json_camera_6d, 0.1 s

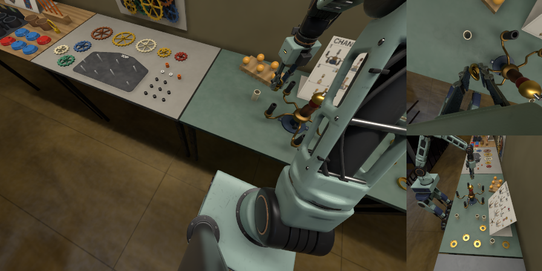R 315 -217 632, 0 44 90, 98 -18 9, 25. Base. Camera 682, 0 -44 -90
{"arm": {"position": [0.315, -0.217, 0.632], "rotation": [-0.197, -0.882, 0.427, 0.980, -0.175, 0.090], "gripper": 0.025}, "base": [0.000, 0.000, 0.000]}

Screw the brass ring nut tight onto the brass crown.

{"arm": {"position": [0.348, -0.217, 0.591], "rotation": [-0.339, -0.847, 0.410, 0.941, -0.303, 0.152], "gripper": 0.017}, "base": [0.000, 0.000, 0.000]}
